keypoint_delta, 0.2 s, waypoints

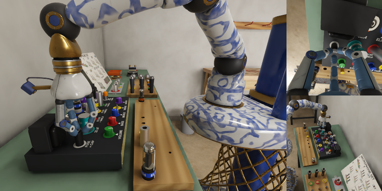R -172 207 337, 0 100 0, 30 0 95, 15, tips 0 -13 146, 14 9 147, -15 8 148. Base. Camera 318, 0 32 95, 100 -1 0

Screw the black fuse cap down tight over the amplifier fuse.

R498499501498501492504500510t500491500i505503499m496503498 B500500500
